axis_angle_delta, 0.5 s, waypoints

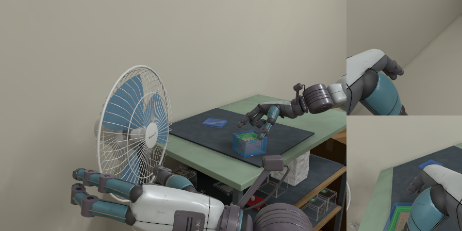R 710 -384 97, 50 60 -62, 77 -63 1, 74, tips 21 -6 153, 21 122 155, 9 54 92. L 712 366 283, 92 -40 -2, -39 -89 -24, 119, tips 21 14 152, 30 -130 154, 6 -130 154. Base. Camera 420 722 537, 46 -83 -32, -88 -48 -3

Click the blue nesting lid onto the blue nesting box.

right position: 3.3 -3.9 3.0; rotation: -0.02 0.03 -1.00 5.8; gripper: 6.6; thumb: 0.0 1.0 0.1; index: 0.0 -1.0 0.1; middle: 0.0 0.1 0.1
left position: -0.1 0.0 0.0; index: 0.0 0.0 0.0; middle: 0.0 0.0 0.0
base: 0.0 0.0 0.0
